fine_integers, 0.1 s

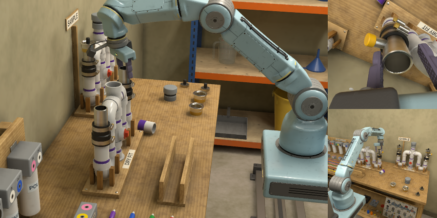R 671 -15 253, -12 -11 -99, -65 76 0, 50. Base. Camera 317 1651 903, 11 -90 -42, -99 -14 3
67145,-1545,25297,10290,-28108,879,4978,0,0,0

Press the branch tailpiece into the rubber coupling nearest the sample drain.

67145,-1530,25226,10252,-28116,860,7200,1,-24,-1
